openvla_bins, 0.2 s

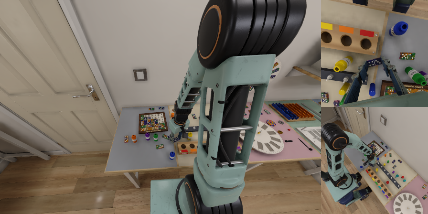R 100 200 685, 0 71 70, -88 33 -34, 47. Base. Head -3 45. Camera 1500, 0 -71 -71

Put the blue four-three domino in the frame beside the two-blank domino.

128 120 120 128 128 128 82 128 128 128 128 128
